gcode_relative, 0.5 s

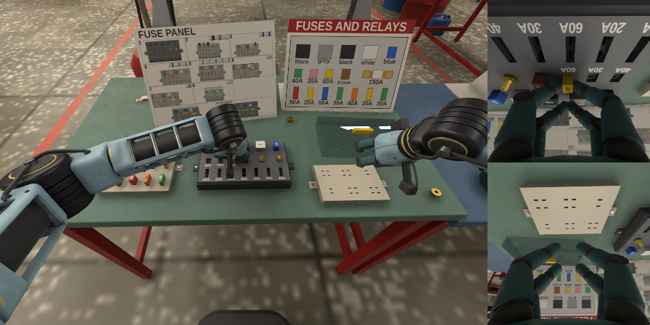R 467 -306 135, 50 1 -86, -1 100 0, 21, tips 18 -19 131, 19 19 131, -19 18 131, -19 -19 131. L 551 32 61, 49 0 -87, -1 100 -1, 7, tips 18 10 129, 19 -13 130, -19 -5 130, -19 4 130. Base. Head 0 52. Camera 127 -2 541, 62 0 -78, 0 -100 0

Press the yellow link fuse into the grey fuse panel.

T1 G91 G1 X-0.4 Y0.1 Z0.2 A0.0 B0.0 C0.0 S21.6
T2 G91 G1 X0.5 Y0.0 Z2.5 A0.0 B0.0 C0.0 S0.0
